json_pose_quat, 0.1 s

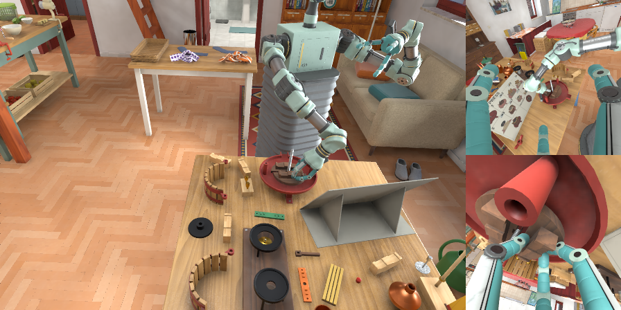R 560 -287 89, -18 -50 -85, 94 -33 0, 24, tips 0 -34 152, 8 8 147, -12 8 148. L 424 79 541, 23 -92 -32, -90 -32 28, 142, tips 0 82 147, 71 -41 147, -71 -41 147. Base. Camera 1367 -901 940, -74 28 -61, 34 94 3
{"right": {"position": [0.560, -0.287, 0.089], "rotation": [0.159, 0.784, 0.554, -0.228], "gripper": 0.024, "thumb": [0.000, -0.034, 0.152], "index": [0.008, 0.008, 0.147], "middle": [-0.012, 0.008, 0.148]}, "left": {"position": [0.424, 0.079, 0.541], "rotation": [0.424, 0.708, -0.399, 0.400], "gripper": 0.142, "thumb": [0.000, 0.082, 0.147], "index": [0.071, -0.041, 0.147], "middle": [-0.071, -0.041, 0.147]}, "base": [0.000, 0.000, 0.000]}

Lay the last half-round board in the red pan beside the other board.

{"right": {"position": [0.557, -0.284, 0.084], "rotation": [0.159, 0.784, 0.555, -0.228], "gripper": 0.009, "thumb": [0.000, -0.017, 0.147], "index": [0.009, 0.000, 0.146], "middle": [-0.011, -0.001, 0.146]}}
